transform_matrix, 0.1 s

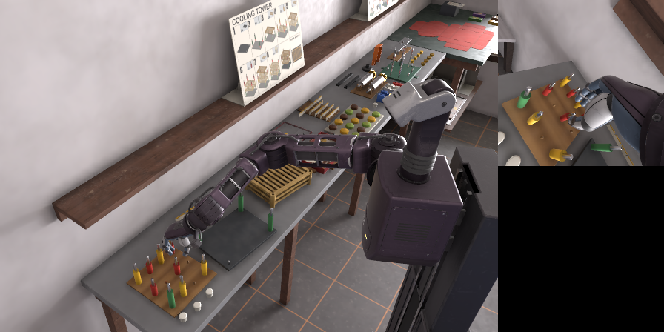R 615 -20 142, 0 0 -100, 99 -14 0, 28, tips 13 19 105, 20 60 105, 5 60 105, -8 34 55, -18 33 50. Base. Camera 308 771 1090, 10 -78 -61, -99 -14 1
matrix: 0.138 0.990 0.002 0.615 0.990 -0.138 -0.003 -0.020 -0.003 0.002 -1.000 0.142; gripper: 0.028; thumb: 0.013 0.019 0.105; index: 0.020 0.060 0.105; middle: 0.005 0.060 0.105; ring: -0.008 0.034 0.055; little: -0.018 0.033 0.050
base: 0.000 0.000 0.000

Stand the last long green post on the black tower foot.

matrix: 0.138 0.990 0.003 0.619 0.990 -0.138 -0.003 0.036 -0.002 0.004 -1.000 0.144; gripper: 0.029; index: 0.019 0.060 0.106; middle: 0.006 0.060 0.105
